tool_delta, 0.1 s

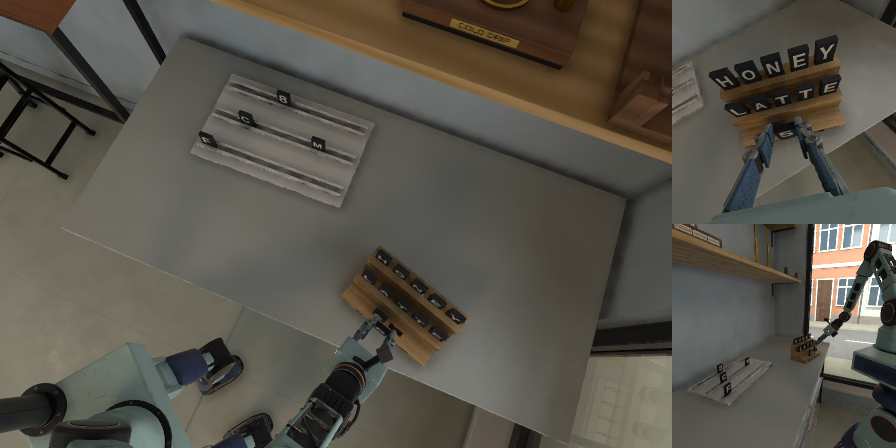R 105 1010 64, 40 77 50, 77 1 -63, 35. Base. Camera 1147, 1 96 29, 100 -1 0

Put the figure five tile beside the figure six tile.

R499526525498501501491
